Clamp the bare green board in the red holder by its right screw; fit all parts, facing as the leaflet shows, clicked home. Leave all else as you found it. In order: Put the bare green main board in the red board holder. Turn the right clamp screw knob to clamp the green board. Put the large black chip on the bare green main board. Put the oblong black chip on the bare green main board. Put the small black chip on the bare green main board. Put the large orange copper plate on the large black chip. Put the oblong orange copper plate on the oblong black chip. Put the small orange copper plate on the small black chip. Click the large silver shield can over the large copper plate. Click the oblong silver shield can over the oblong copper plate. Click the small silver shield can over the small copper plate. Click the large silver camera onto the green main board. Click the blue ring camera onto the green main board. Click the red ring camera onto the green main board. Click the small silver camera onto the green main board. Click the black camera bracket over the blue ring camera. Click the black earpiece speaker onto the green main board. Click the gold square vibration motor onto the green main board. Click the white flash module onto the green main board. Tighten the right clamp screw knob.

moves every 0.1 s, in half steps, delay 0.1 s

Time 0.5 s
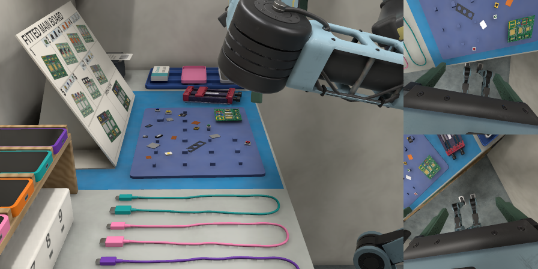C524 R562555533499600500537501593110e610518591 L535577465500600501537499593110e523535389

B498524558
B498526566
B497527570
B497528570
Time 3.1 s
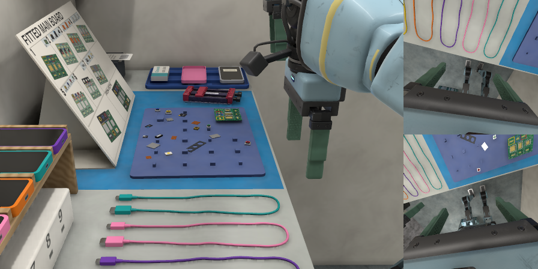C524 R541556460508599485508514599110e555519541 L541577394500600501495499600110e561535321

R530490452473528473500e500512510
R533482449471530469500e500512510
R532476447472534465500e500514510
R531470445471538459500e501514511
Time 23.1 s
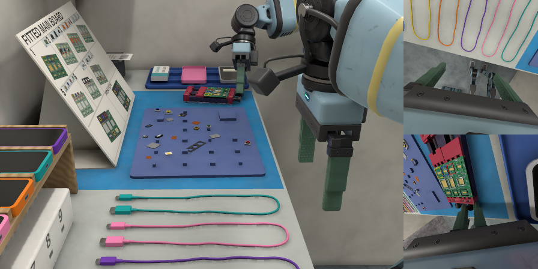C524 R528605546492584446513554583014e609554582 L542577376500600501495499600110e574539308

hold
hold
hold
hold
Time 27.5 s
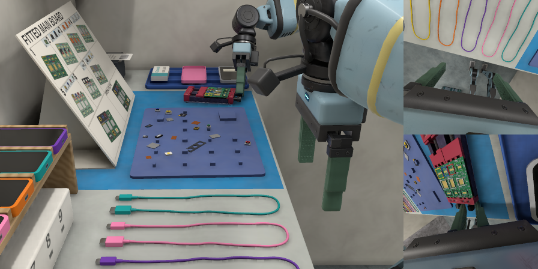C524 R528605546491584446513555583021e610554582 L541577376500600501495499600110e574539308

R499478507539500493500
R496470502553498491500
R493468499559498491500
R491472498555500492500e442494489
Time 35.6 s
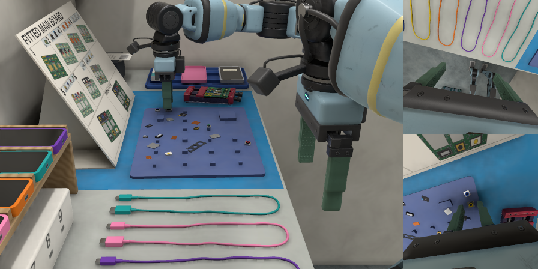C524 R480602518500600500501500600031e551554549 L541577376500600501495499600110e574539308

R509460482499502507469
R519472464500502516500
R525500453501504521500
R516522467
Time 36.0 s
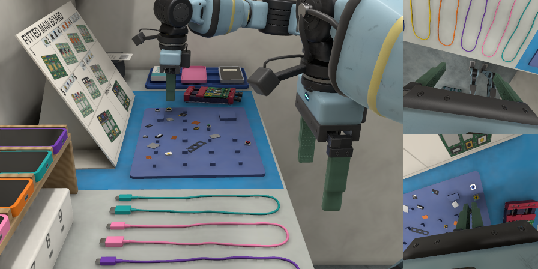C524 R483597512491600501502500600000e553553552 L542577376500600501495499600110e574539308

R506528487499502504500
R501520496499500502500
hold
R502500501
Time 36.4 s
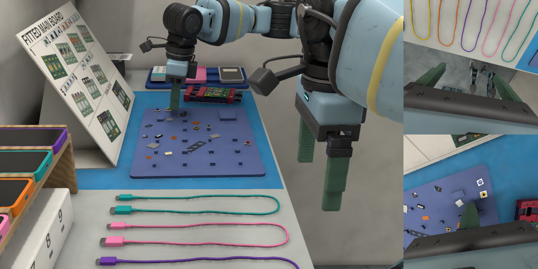C524 R485601509487599500503500600000e554555554 L541577376500600501495499600110e574539308

hold
hold
hold
hold
R497512500500502500500e498496499
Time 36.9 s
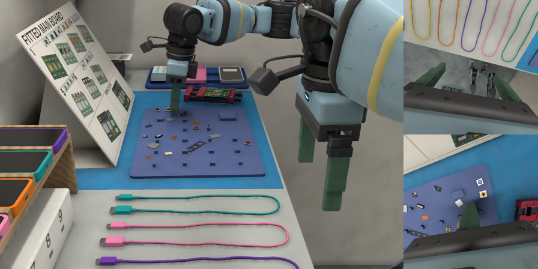C524 R485601509487599500503500600000e555556554 L541577376500600501495499600110e574539308

R494524501500504500500
R496524502
R500518500
R500508500
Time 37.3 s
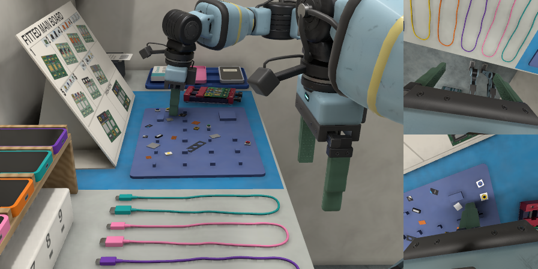C524 R484605509487599500505500600000e554556554 L541577376500600501495499600110e574539308

hold
hold
R504504498
R508502499
R511502499
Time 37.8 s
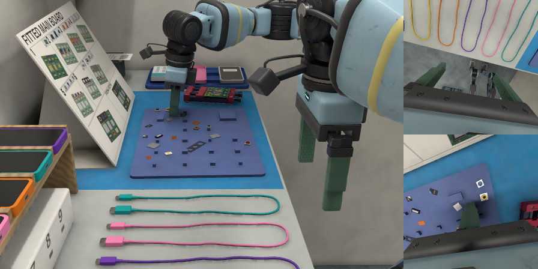C524 R484606510487599500505500600000e555556554 L542577376500600501495499600110e574539308

R514502498
R513502500500500503500
R513502500
R511502499501500506500
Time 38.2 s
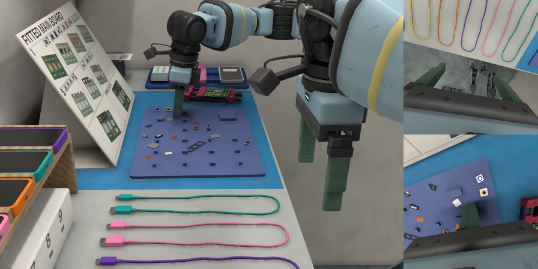C524 R487606509486599501505500600000e556556556 L542577376500600501495499600110e574539308

R511502499
R513502500500500503500
R513502500
R513502500
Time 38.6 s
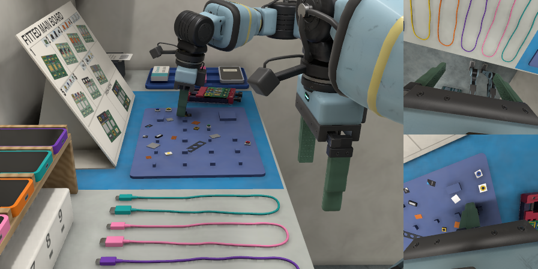C524 R489606509483599501505500600000e558557558 L541577376500600501495499600110e574539308

R510502500
hold
hold
R501494498
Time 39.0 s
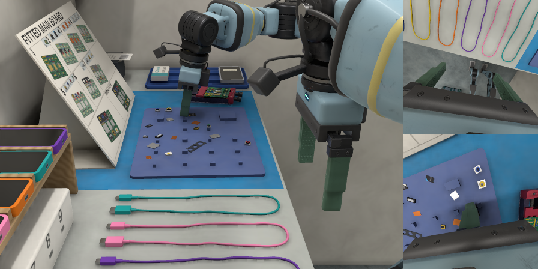C524 R491605509482598501505500600000e559557559 L541577376500600501495499600110e574539308

R501488498
R500488500
hold
hold
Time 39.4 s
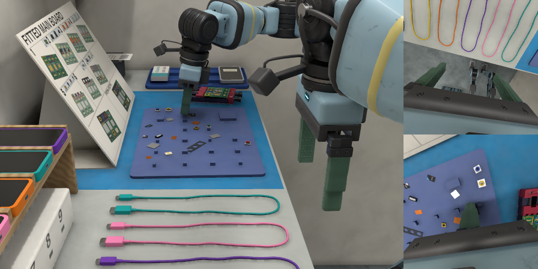C524 R491604509483598501505500600000e559556559 L541577376500600501495499600110e574539308

hold
R501476498500492500500
R502456497500478500500
R504460495498452499500
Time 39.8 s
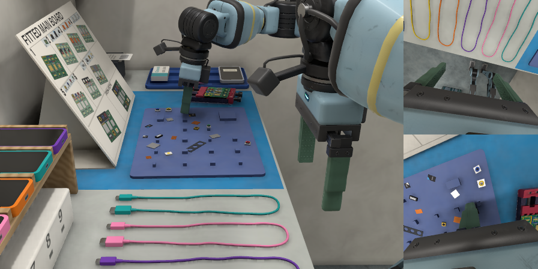C524 R491602509483599501503500600000e559556559 L541577376500600501495499600110e574539308

R507480495500428497500e503490502
R507492495500418497500e505492504
R508496493500418497500
R508500493502416497500
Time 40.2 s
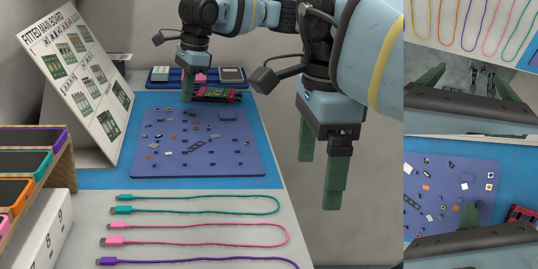C524 R492596508484599494464500593000e560553560 L541577376500600501495499600110e574538308

R508500493501416498500
R508502493500418497500
R507504495501422498500
R507506495501430498500e492498494
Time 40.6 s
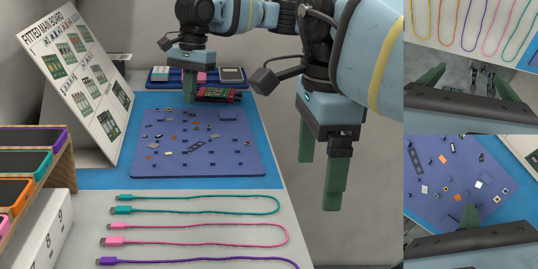C524 R494596507492599488417500555000e560554559 L541577376500600501495499600110e574538308

R505510497501442498500e494498495
R504518498502462501500
R502524497500482500500
R503520500500494500500
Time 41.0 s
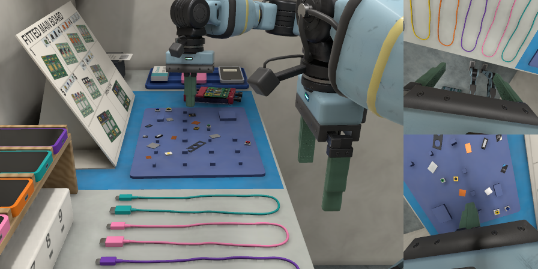C524 R495599506499599487400500508000e558555558 L541577376500600501495499600110e574539308

hold
hold
R500500500
hold
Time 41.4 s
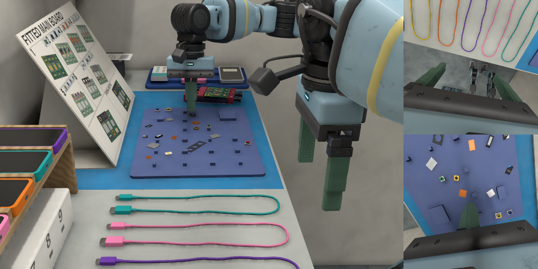C524 R496601506499599487400500505000e558556558 L541577376500600501495499600110e574539308

hold
hold
R503508500500486500500
R504518498500472500500
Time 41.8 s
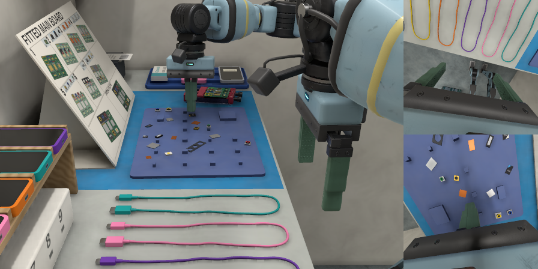C524 R496601506499599487400500504000e558556558 L541577376500600501495499600110e574539308

R504524498500478500500
R503522500500490500500
R502514501500496500500
hold
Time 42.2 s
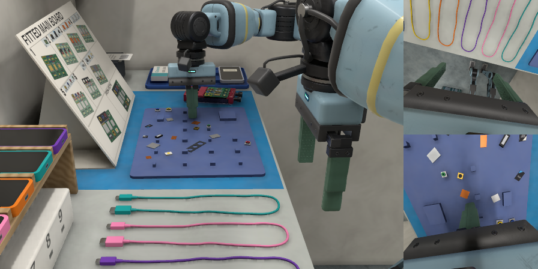C524 R496606505501599487400500491000e558558558 L541577376500600501495499600110e574539308

hold
hold
R499502504501508498500
R497502508501516498500
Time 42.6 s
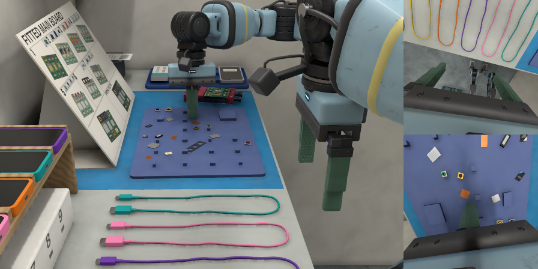C524 R496606505501599487400500491000e558558558 L542577376500600501495499600110e574539308

R496502512500526500500
R496502515500532500500
R496502515500532500500
R496502512500526500500
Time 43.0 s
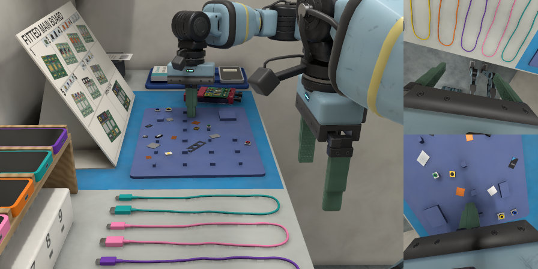C524 R496606508499599487401500510000e559558559 L542577376500600501495499600110e574539308

R500502510500502500500e506494505
R504502511500478500500e505494504
R506502512500468500500e505498504
R506502512500470500500e506502505
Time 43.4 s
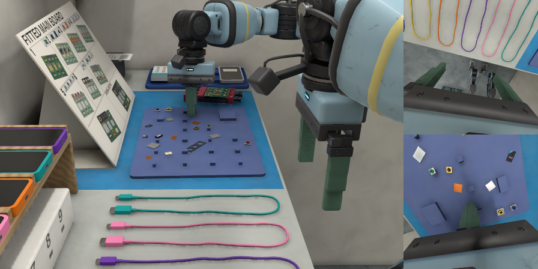C524 R496606510499599487401500510000e560557560 L541577376500600501495499600110e574539308

R504502514500480500500e506502505
R502502514e506502505
R499502514e506500505
R500502513e506500505
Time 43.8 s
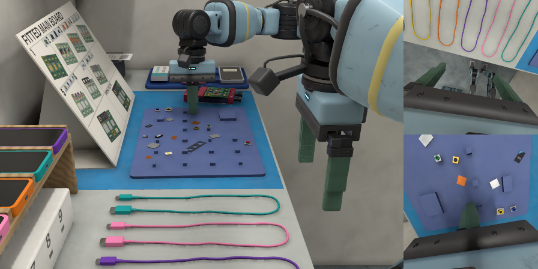C524 R496606513500599487400500495000e562558561 L542577376500600501495499600110e574538308

R500502510498500499500e506502505
R500502510496500499500e508502506
R500502510496500499500e509502507
R500502510496500499500e508502506
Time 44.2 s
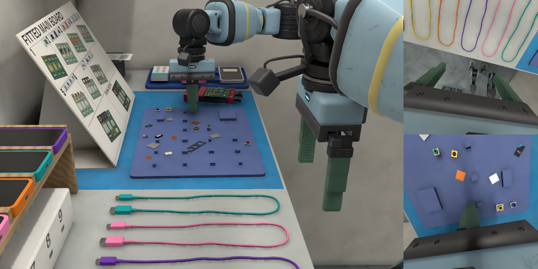C524 R496606515501599485400500495000e563558562 L542577376500600501495499600110e574539308

R498502506e505500504
hold
hold
hold
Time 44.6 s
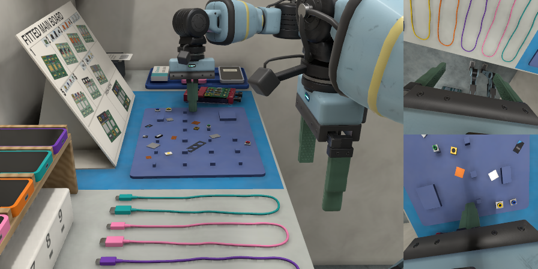C524 R496606517501599484400500495000e563558562 L542577376500600501495499600110e574539308

hold
R500502503
R499502507497500500500
R498502512
R500502510
R501502506
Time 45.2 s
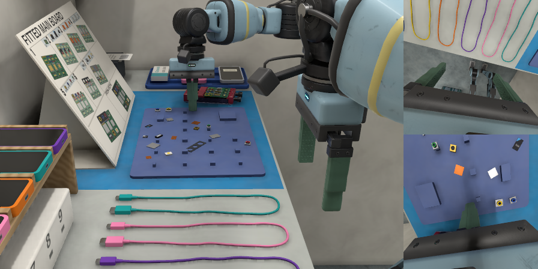C524 R496606518501598482400500495000e564558563 L542577376500600501495499600110e574539308

hold
R500498500
R499494502503502500500
R499492514510500500500
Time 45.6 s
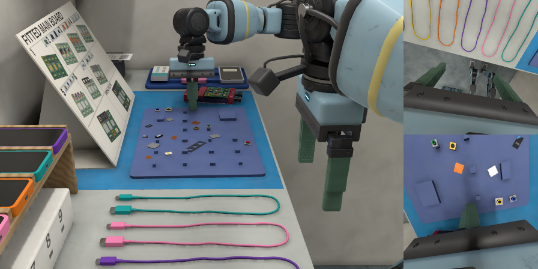C524 R496606519501598482400500495000e564558563 L542577376500600501495499600110e574539308

R499492530520500501531
R499494540523500500500
R497496536522500502500
R498500522
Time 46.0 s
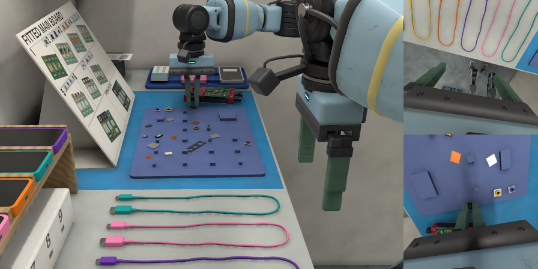C524 R496604524501600494400500495016e564556563 L541577376500600501495499600110e574539308

R499500507506500499500
hold
hold
hold
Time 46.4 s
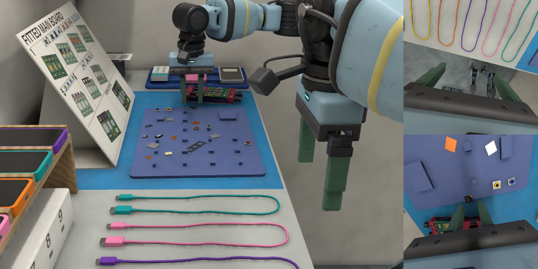C524 R496604527500600500400500496031e564556563 L541577376500600501495499600110e574539308

hold
hold
R501506498499500502491
R501510498
R502512501
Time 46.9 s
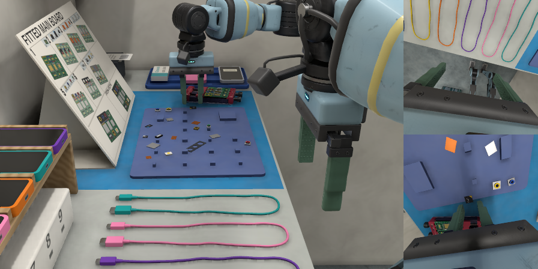C524 R496604527500600500400500496024e564556563 L541577376500600501495499600110e574539308

R500510503
R500506500
R500502500
R501502498
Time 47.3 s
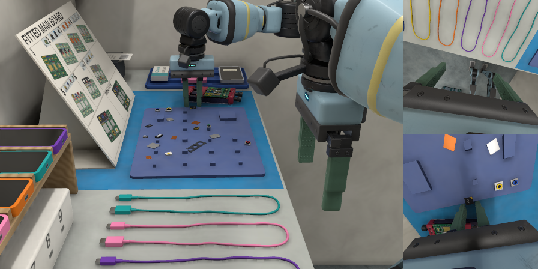C524 R496606527500600500400500496022e564557563 L541577376500600501495499600110e574539308

hold
R498500499
hold
hold
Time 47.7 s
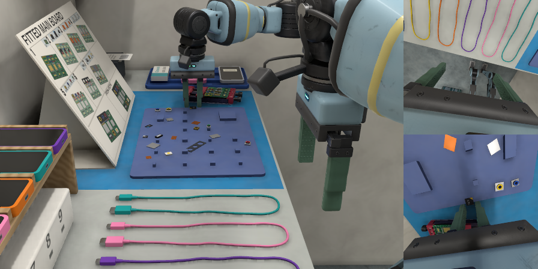C524 R496607527500600500400500496022e564557563 L541577376500600501495499600110e574539308

hold
R500500500500500500497
hold
R500500500500500500497
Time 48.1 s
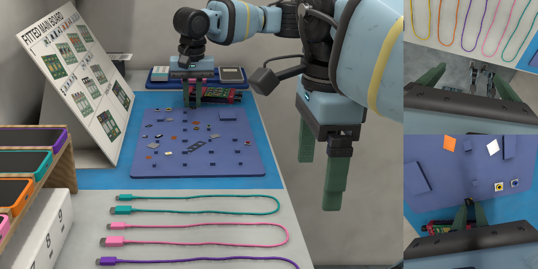C524 R496607527500600500400500496019e564557563 L541577376500600501495499600110e574539308

hold
R500500500500500500497
hold
hold
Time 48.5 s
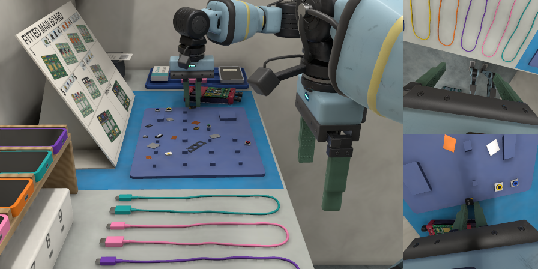C524 R496607527500600500400500496016e564557563 L541577376500600501495499600110e574539308

hold
R500498500
R500494500
R500486500
R500480500
R500486500
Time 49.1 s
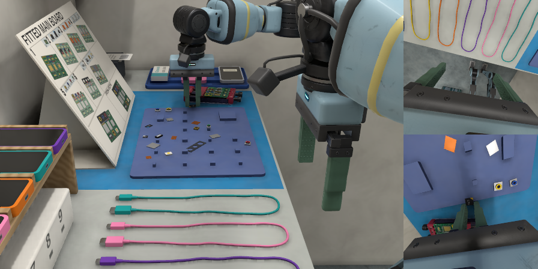C524 R496606527500600500400500496016e564557563 L541577376500600501495499600110e574539308

hold
hold
R508480506
R520460516500502500500
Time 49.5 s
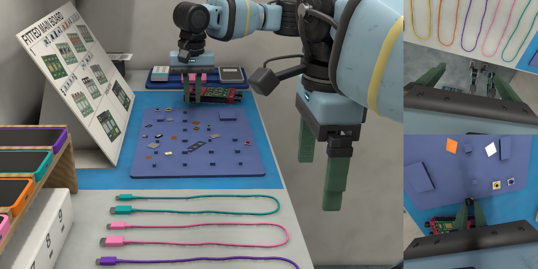C524 R496603527500600500400500496016e564556563 L541577376500600501495499600110e574539308

R540464537500506500500e536482529
R557484551500508500500e557488541
R558496552498508499500
R549500544498508499500
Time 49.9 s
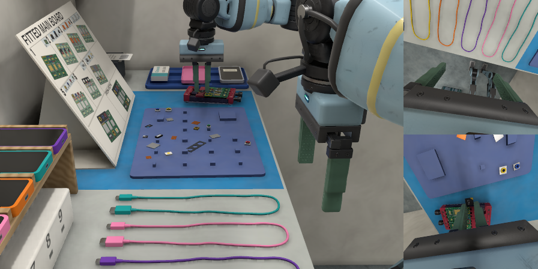C524 R504597534500600500400500499016e572553569 L541577376500600501495499600110e574539308

R535512530
R521516519501502498500
R508512509
R503504502
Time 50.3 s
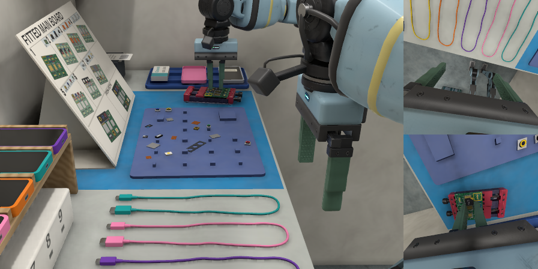C524 R512599541500600500400500503016e581554574 L542577376500600501495499600110e574539308

hold
hold
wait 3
R501502498
R502506497
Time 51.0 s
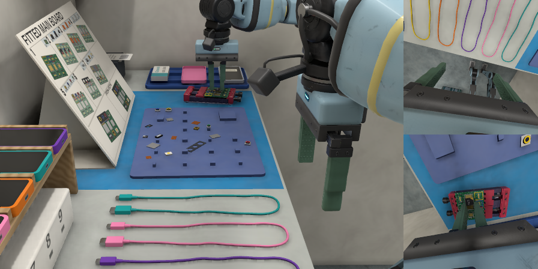C524 R512599541500600500400500503016e581554574 L541577376500600501495499600110e574539308

R501508498
R500506500500502500500
R500504500
R500504500
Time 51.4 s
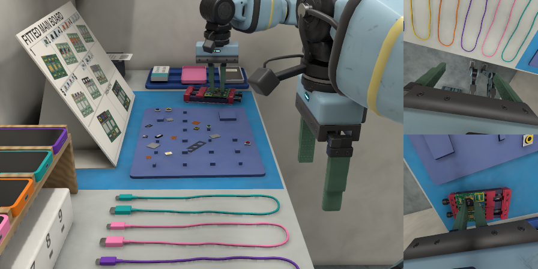C524 R512601541500600500400500504016e581554574 L541577376500600501495499600110e574539308

hold
hold
hold
R500498500
hold
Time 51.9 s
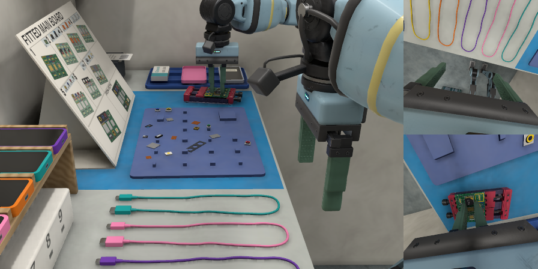C524 R512601541500600500400500504016e581555574 L541577376500600501495499600110e574539308

hold
R500502500
hold
hold
